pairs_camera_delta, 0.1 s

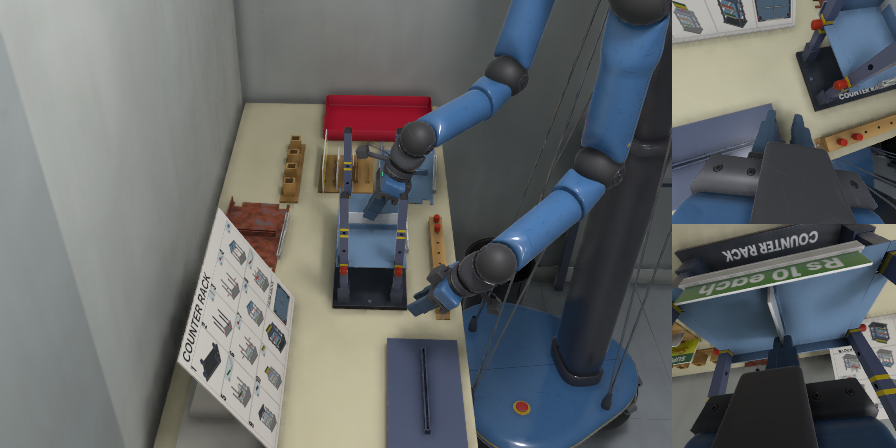R 79 -26 1752, -43 70 58, -3 63 -78, 2. L 170 164 1573, -56 41 72, 46 -57 68, 25. Base. Camera 1246, 0 -78 -63

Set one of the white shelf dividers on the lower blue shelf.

R: position x=+0 y=+1 z=+1 rotation rx=+0.0 ry=+0.4 rz=+0.3 grip=+15 | L: position x=+0 y=+0 z=+0 | base forward=+0 left=+0 turn_left=+0.0
